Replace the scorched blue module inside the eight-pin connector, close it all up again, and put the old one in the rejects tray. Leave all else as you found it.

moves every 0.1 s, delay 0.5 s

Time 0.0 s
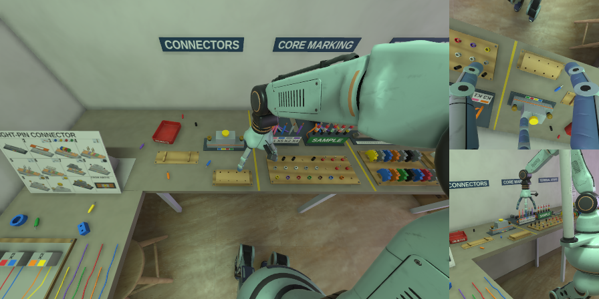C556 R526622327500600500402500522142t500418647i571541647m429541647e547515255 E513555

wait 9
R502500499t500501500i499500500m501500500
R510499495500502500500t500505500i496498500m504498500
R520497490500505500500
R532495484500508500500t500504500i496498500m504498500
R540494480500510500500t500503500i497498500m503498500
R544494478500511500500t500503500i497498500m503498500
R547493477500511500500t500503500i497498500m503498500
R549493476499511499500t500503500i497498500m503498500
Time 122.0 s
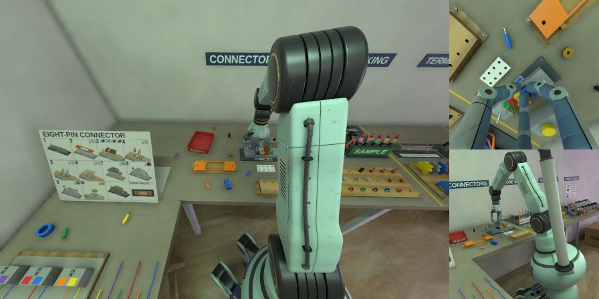C546 R537630380499600499475501597008t500487646i510506646m490505645e530523307 E455545

Rm495503502
hold
R500501500
R500505499
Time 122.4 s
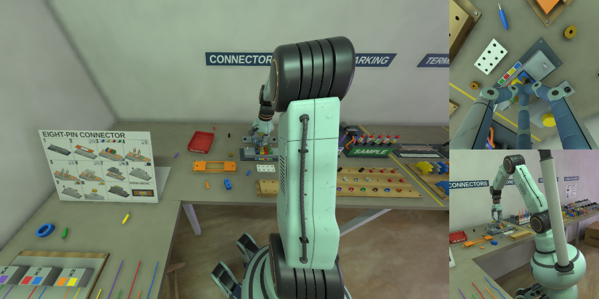C546 R542630386500600500476500597000t500491644i507503644m494503644e532525312 E455545

R499510499
R499511500
R500511500
R500510500
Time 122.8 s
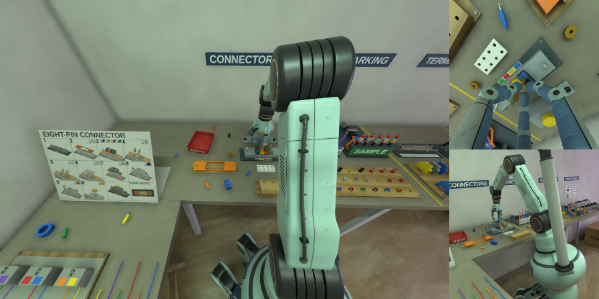C546 R542630386500600500476500597009t500487647i511506647m489506646e532525312 E455545

R500509500
R500506500
hold
Rm499501501
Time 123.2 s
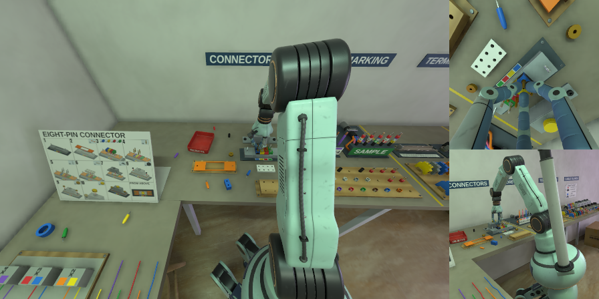C546 R542634386500600500476500597009t500487647i511506647m489506646e531526313 E455545

Rt500505500i495498500m502499501
Rm502498501
Rt500505500i495497500m503498501
Rt500502499i498499499m501499499
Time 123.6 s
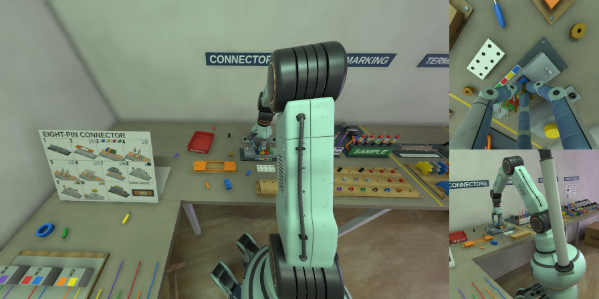C546 R542637386500600500476500597008t500487647i511506647m490506646e532527314 E455545

Rt500506496i493495495m507495495
Rt500511493i487492490m513492490
Rt500514493i484491489m516490489
Rt500513493
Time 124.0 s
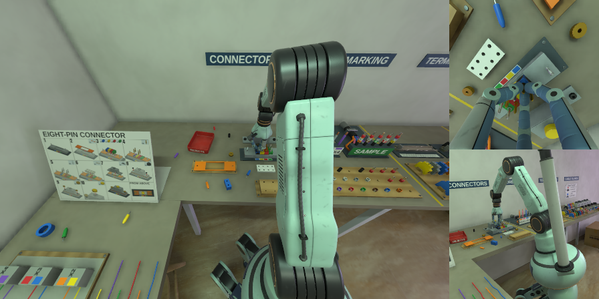C546 R542637386500600500476500597003t500490647i508505647m491506647e531527314 E455545

hold
Rm514490490
hold
R500499500
R500494500
R500489500
R500485500
R499483498
R491482489500495500500
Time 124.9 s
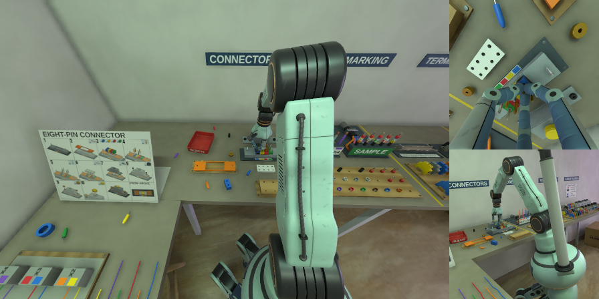C546 R542637386500600500476500597000t500492646i506504646m493505646e532527314 E455545

R482484477500488500500
R472492466500482500500
R467499459499479500500
R465501456499477500500
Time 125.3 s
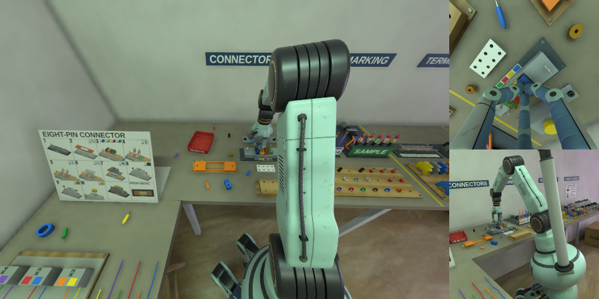C546 R542634386500600500476500597000t500492646i506504646m493505646e531526313 E455545

R464500455499477501500
R463500455499477501500
R464500455500477500500
R465500456500477500500
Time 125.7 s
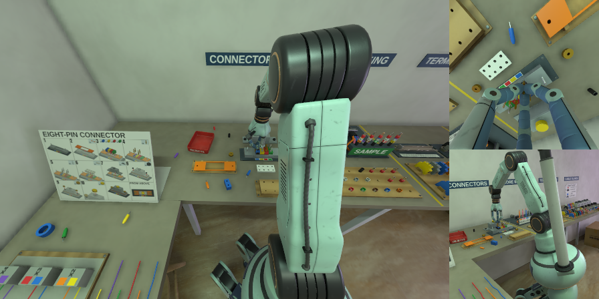C546 R535628377500600501461500592000t500492646i506504646m493505646e528521303 E455545

R466501458499479501500
R473506467499483501500
R481512478499488501500
R490517489499494501500
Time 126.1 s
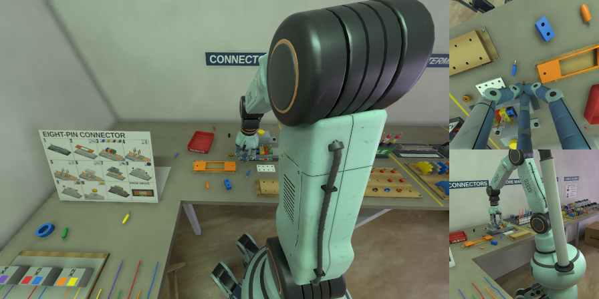C546 R520628358500600500432500573000t500492646i506504646m493505646e525515287 E455545

R497519496
R500513499499500500500
hold
hold
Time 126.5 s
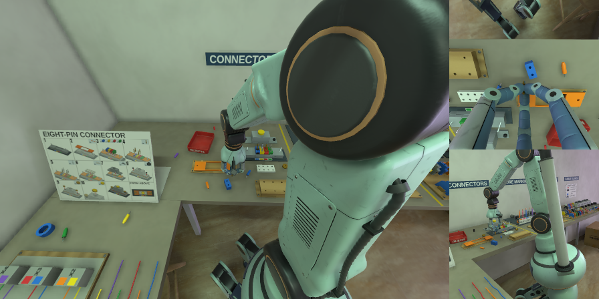C546 R506629340500600501413500549000t500492646i506504646m493505646e526512276 E455545

hold
R499503501
R499506501
R499506501i486491491m514489490
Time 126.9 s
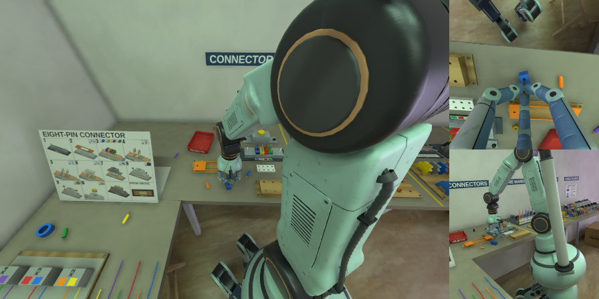C546 R503636337500600500410500544000t500492646i506504646m493505646e525513279 E455545

R500505500
R500504500
R500504500
hold
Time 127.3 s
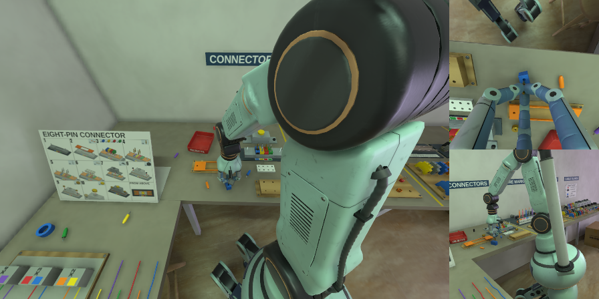C546 R503637337500600500410500544000t500492646i506504646m493505646e524513280 E455545

hold
hold
R500504500
R500507501
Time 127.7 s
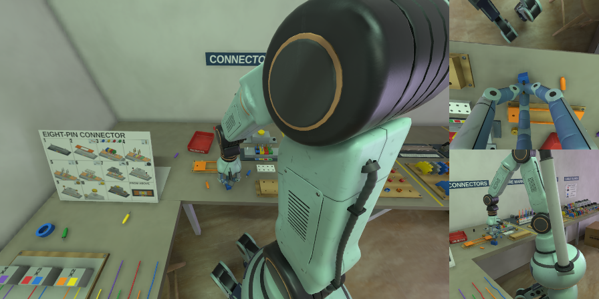C546 R503639337500600500410500544000t500492646i506504646m493505646e524514282 E455545

R500508501
R500509500
R500510500
R500509500
R500507500
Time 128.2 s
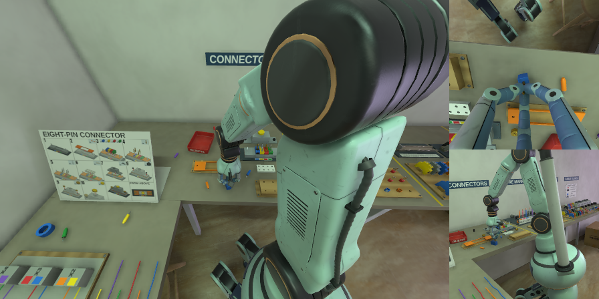C546 R503640338500600500410500544000t500492646i506504646m493505646e523514282 E455545

R500506500t500510495i489494494m510492494
R500504500t500504498i496498498m503497498
R500502500t500499500i501501500m499501500
R500502500t500497500i503502500m497502500
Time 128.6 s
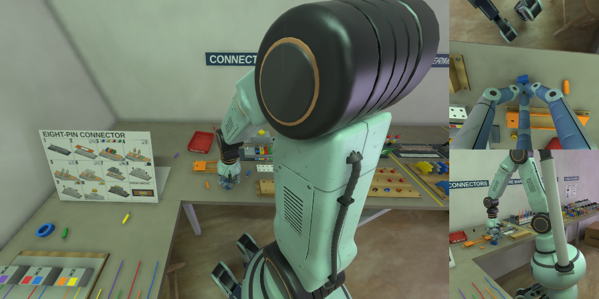C546 R503643338500600500410500544000t500491646i506503646m493504645e522515285 E455545

Rt500497500
Rm498501500
Ri502501500m499500500
Rt500499500i502501500m499500501
hold
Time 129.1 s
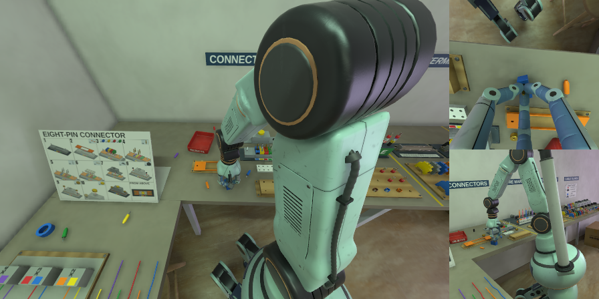C546 R503643338500600500410500544002t500490647i507504646m492505645e522515285 E455545

R500498500m499500501
R500490500
R500480501
R504471505500501500500
R509467512500502500500t500501500i499500500m501500500
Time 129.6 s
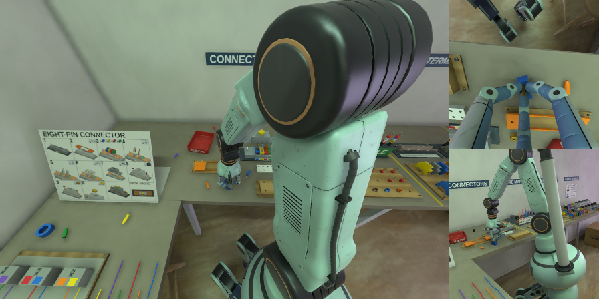C546 R503644338500600500410500544009t500487647i511506646m489506646e522515285 E455545

R519477525500505500500i500500501m501500500
R528491538500507500500m501500500
R532499544500508500500m499500500
R533501545500508499500m499500500
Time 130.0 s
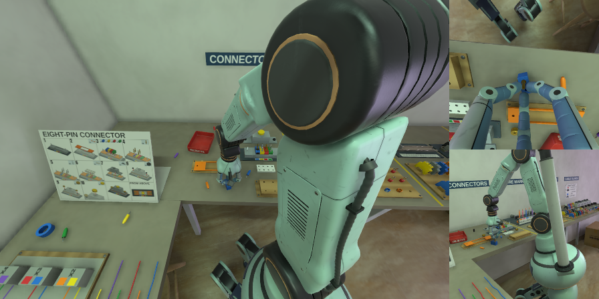C546 R503638338500600500410500544010t500487647i511506646m489506646e524514282 E455545

R533501544500508499500i500500499
R533501544501509499500
R533501544501509500500
R532501543501508500500
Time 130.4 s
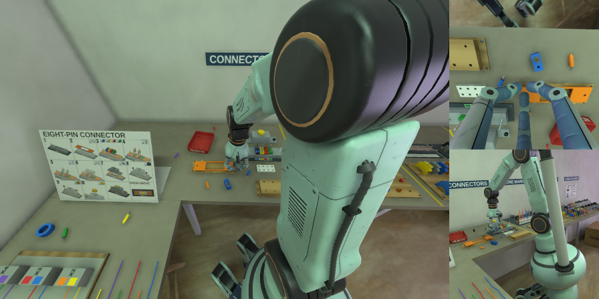C546 R512629351499600500414500551009t500488647i511506647m490506646e525513281 E455545

R531501543501508499500
R529501540501507499500
R523501532500506500500
R516501522500504500500
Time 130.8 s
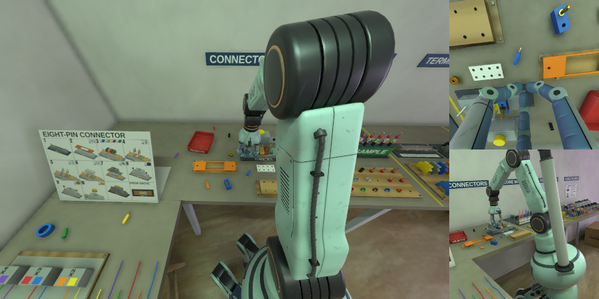C546 R528630372499600499423500563009t500488647i511506646m489506646e527520300 E455545

R508500511501502499500
R502500503
hold
hold
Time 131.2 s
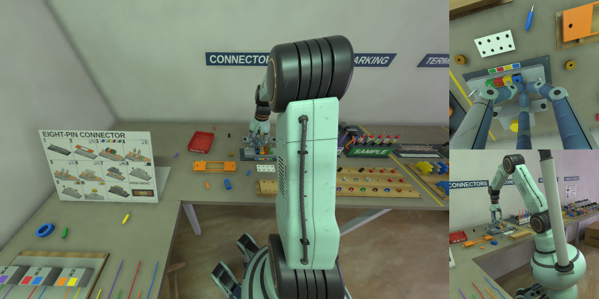C546 R540630389499600499430500571009t500488647i511506646m489506646e531527313 E455545

R500505500
R499510500
R499512500
R499511500
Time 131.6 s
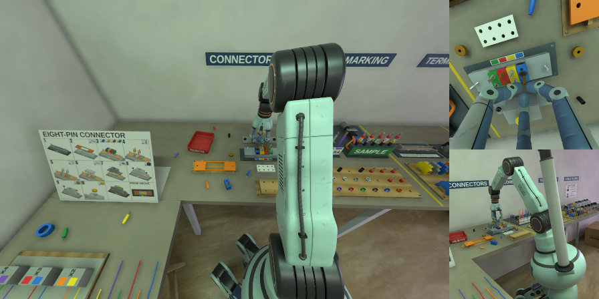C546 R543630392500600500431500572009t500488647i511506646m489506646e532528315 E455545

R500511499
R500509500
R500505500
hold
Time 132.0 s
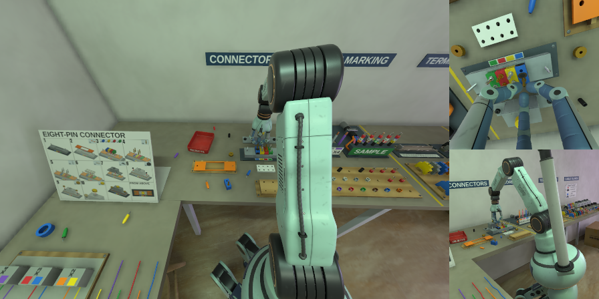C546 R542633392500600500431500572009t500488647i511506646m489506646e532528316 E455545

hold
Rt500505500i496498500m504498500
hold
Rt500505500i496498500m504498500
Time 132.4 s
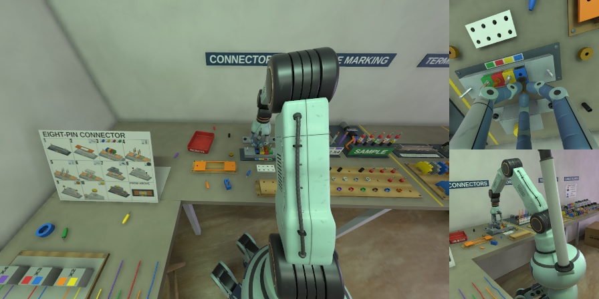C546 R542637392500600500431500572009t500488647i511506646m489506646e532530318 E455545

Rt500499500i496498500m505497500
Rt500504498i496498498m504497498
Rt500509495i491494494m510494493
Rt500514492i485491489m515491489
Rt500514492i485491489m516491489
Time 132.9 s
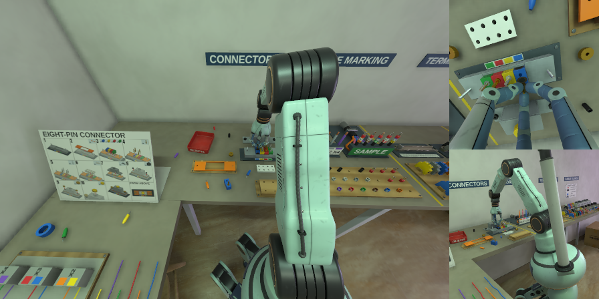C546 R542637392500600500431500572004t500491647i508505647m491505647e532530318 E455545

R500500500
hold
hold
R500494500
R500488500
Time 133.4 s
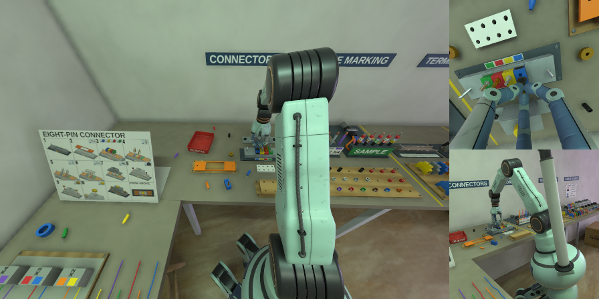C546 R542637392500600500431500572000t500492646i507504646m493504646e532530318 E455545

R500484500
R498483498
R490483488500498500500
R480486476500495500500
R471492465500493500500
R465499459499492500500
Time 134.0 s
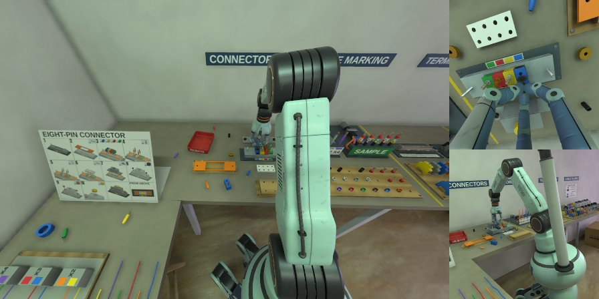C546 R542635392500600500431500572000t500492646i507504646m493504646e532529317 E455545

R462501457499492500500
R462500456499492501500
R462500455500491501500
R463500456500491500500
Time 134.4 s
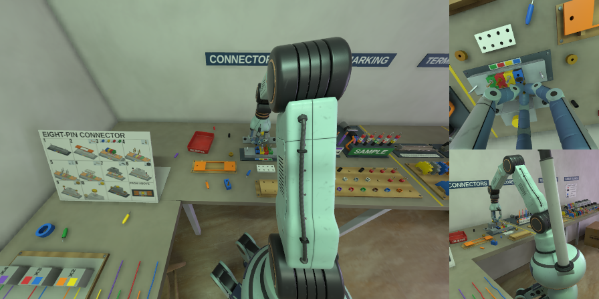C546 R536628385500600501427500569000t500492646i507504646m493504646e529523306 E455545

R463500456499492500500
R465501459499492501500
R473507468499494501500
R481513477499496501500
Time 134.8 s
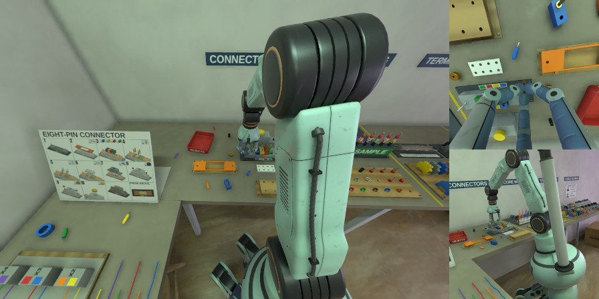C546 R520628366500600501420500559000t500492646i507504646m493504646e525516291 E455545

R490518489
R497519497499499500500
R499513500
hold
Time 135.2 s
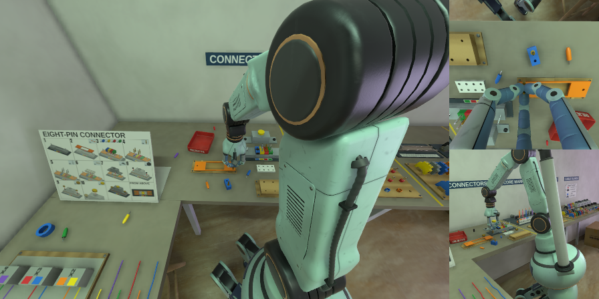C546 R506628349500600501413500550000t500492646i507504646m493504646e525514282 E455545

hold
Rt500513493i486491490m515490489
hold
R501503500
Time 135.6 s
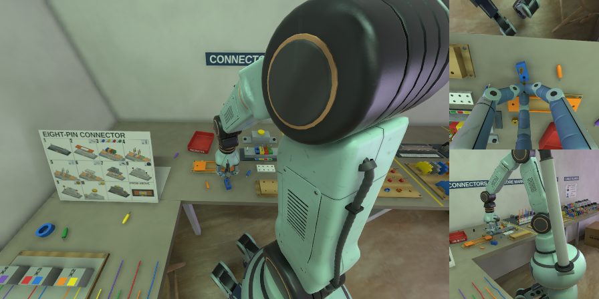C546 R501636343500600500411500546000t500492646i507504646m493504646e523514283 E455545

R501507500
R500507501
R500505501
R500503500
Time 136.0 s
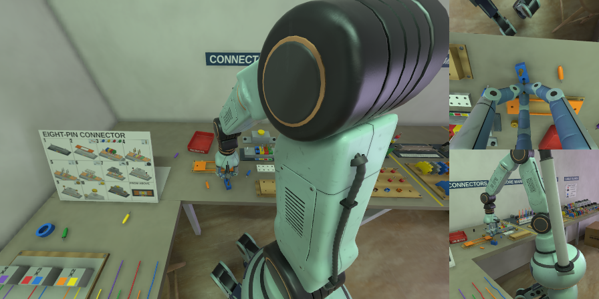C546 R501636343500600500411500547000t500492646i507504646m493504646e523514284 E455545

hold
hold
hold
R500503500
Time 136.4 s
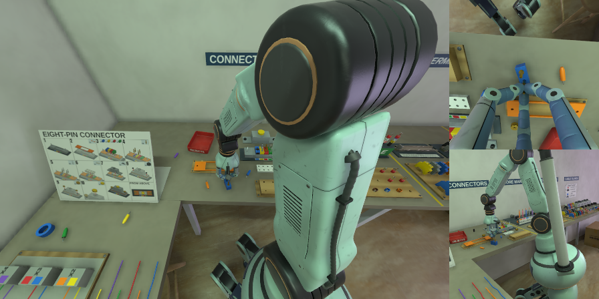C546 R501638343500600500411500547000t500492646i507504646m493504646e522515285 E455545

R500506500
R499508500
R499509500
R500509500
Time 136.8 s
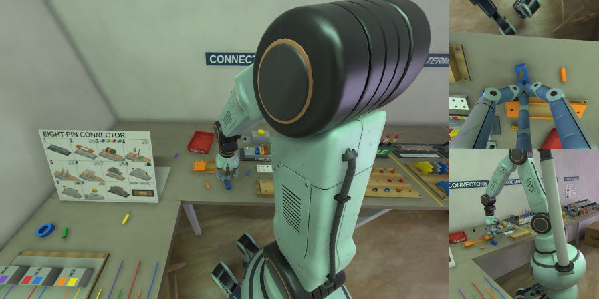C546 R501639343500600500411500547000t500492646i507504646m493504646e522515286 E455545

R500509500
hold
Rt500510495i490493494m511493493
R500503500t500503498i496498498m504498498
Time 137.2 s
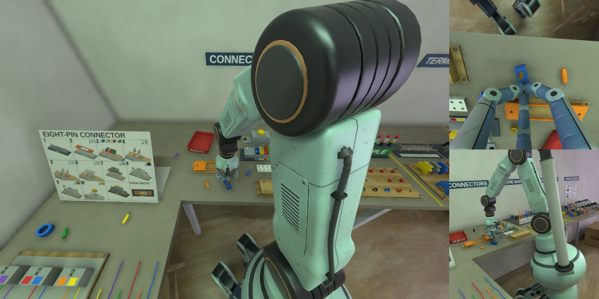C546 R501641343500600500411500547000t500492646i507504646m493504646e521516287 E455545

R500501500t500499500i501501500m499501500
Rt500497500i503502500m497502500
Rt500497500
hold
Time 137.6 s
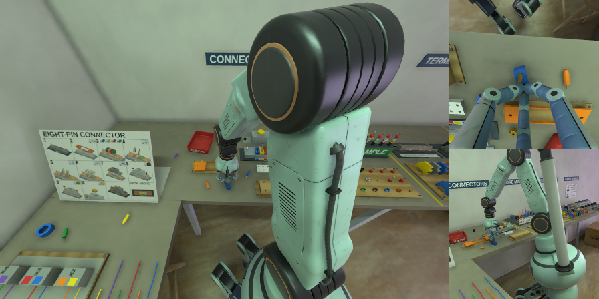C546 R501643343500600500411500546001t500491647i507504645m493504646e521516288 E455545

hold
Rt500499500i501501501m499501501
Ri501501501
R500498500t500494500i506504501m494504501
R500491500t500482500i516509500m484509500
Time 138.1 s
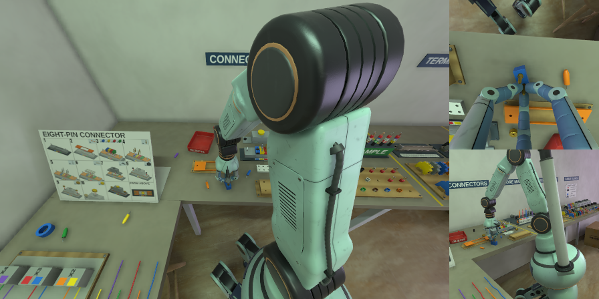C546 R501643343500600500411500547007t500488647i510505645m490505646e521516288 E455545

R501482501t500471500i526515500m475515500
R503471503500502500500t500465500i532518500m468518500
R506466508500505500500t500471500i527516500m473516500
R516475520500512500500i517510500
R526487533500520500500
R531496539500524500500
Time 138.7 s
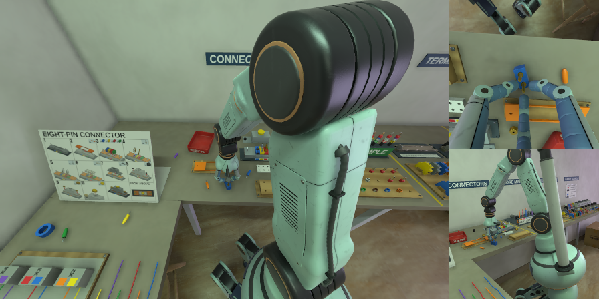C546 R501639343500600500411500547039t500471647i523513646m477513647e522515285 E455545

R532499541500525500500
R533500540500525499500
R533500541501525499500
R533501541501525499500
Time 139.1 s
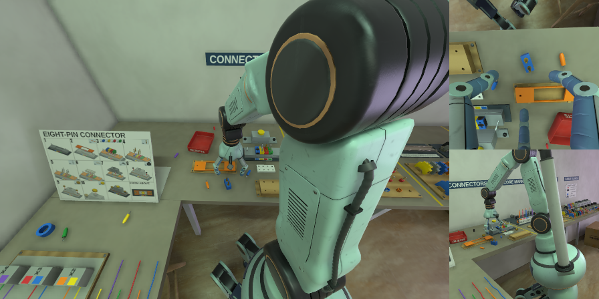C546 R506629349500600500418500558097t500443647i548528647m451528647e524514282 E455545

R532501541501525500500
R532500541501525500500
R532501539500524499500
R528503534500521499500
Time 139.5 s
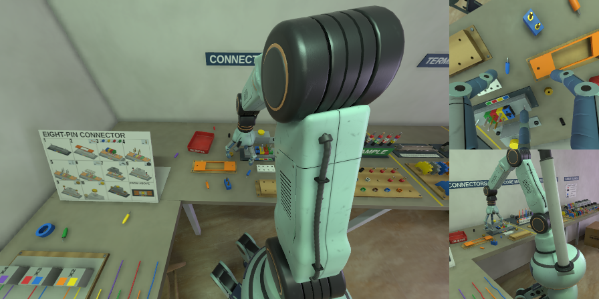C546 R522628369500600500450500586100t500442647i550529647m450529647e525518297 E455545

R522506528501517499500
R513511516501510500500
R506514507501504500500
R501510502
